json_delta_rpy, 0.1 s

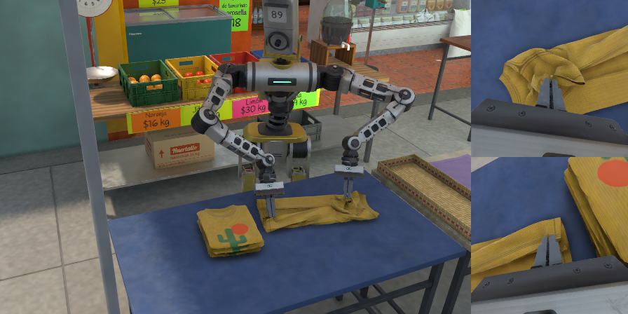R 487 -50 39, 66 11 -75, 14 -99 -2, 2. L 394 258 67, 47 -7 -88, -33 -94 -10, 3. Base. Camera 1948 -224 1091, -88 2 -48, 1 100 2

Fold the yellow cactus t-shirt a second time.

{"right": {"position": {"x": -0.9, "y": 0.0, "z": -0.7}, "grip": 0.03}, "left": {"position": {"x": -1.8, "y": -0.1, "z": -1.8}, "grip": 0.02}}
